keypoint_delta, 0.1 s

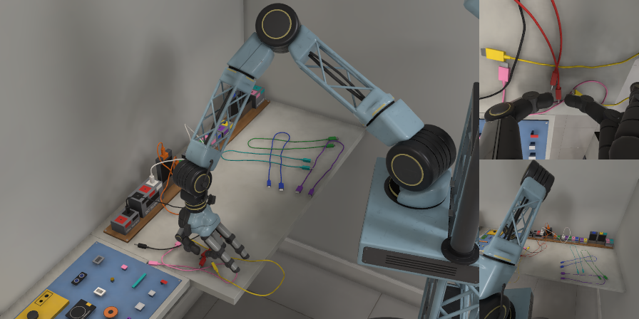R -131 1436 1405, 6 100 -7, 89 -8 -45, 17, tips 0 -21 158, 30 125 157, 0 19 160, -30 125 157. Base. Camera 2290, -1 61 79, 100 2 0

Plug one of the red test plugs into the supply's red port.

R499509492493500501502500499t500500500m500500500r500499500 B500500500
